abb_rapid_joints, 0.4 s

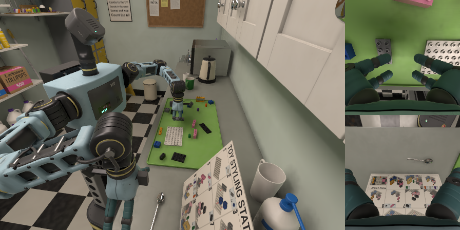R joints 100 67 -81 96 96 -108 -74, 466 -351 223, 0 0 -100, -25 97 0, 112, tips 19 -95 113, 19 94 113, -19 94 113, -19 -94 113. L joints 49 79 -59 130 -101 87 -24, 356 289 38, 0 0 -100, 28 -96 0, 37, tips 19 27 112, 19 -27 111, -19 -27 111, -19 26 111. Torso joints 729. Base. Camera 646 -520 636, -31 77 -55, 93 37 0
T_ROB_R: MoveAbsJ [100.4,66.5,-80.6,96.4,96.4,-107.9,-73.6], vmax, fine, tool0;
T_ROB_R: g_MoveTo 111.7;
T_ROB_R: Set_thumb [18.6,-94.6,112.6];
T_ROB_R: Set_index [18.6,94.2,113.3];
T_ROB_R: Set_middle [-18.6,94.2,113.3];
T_ROB_R: Set_ring [-18.6,-94.2,113.3];
T_ROB_L: MoveAbsJ [49.1,79.4,-59.2,130.4,-101.4,87.3,-24.5], vmax, fine, tool0;
T_ROB_L: g_MoveTo 37.1;
T_ROB_L: Set_thumb [18.6,26.6,111.6];
T_ROB_L: Set_index [18.6,-26.7,111.0];
T_ROB_L: Set_middle [-18.6,-26.9,111.2];
T_ROB_L: Set_ring [-18.6,26.3,111.0];
Set_torso [728.8];
Set_base [0.0,0.0,0.0];

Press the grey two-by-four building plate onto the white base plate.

T_ROB_R: MoveAbsJ [100.3,66.4,-80.7,96.2,96.3,-107.9,-73.6], vmax, fine, tool0;
T_ROB_R: Set_index [18.6,94.5,113.1];
T_ROB_R: Set_middle [-18.6,94.5,113.1];
T_ROB_R: Set_ring [-18.6,-94.5,113.1];
T_ROB_L: MoveAbsJ [47.3,87.3,-59.0,128.7,-98.9,82.3,-32.2], vmax, fine, tool0;
T_ROB_L: g_MoveTo 36.8;
T_ROB_L: Set_thumb [18.6,26.3,111.6];
T_ROB_L: Set_index [18.6,-27.3,111.1];
T_ROB_L: Set_middle [-18.6,-27.2,111.3];
T_ROB_L: Set_ring [-18.6,26.7,111.1];
Set_base [-0.1,0.0,0.0];
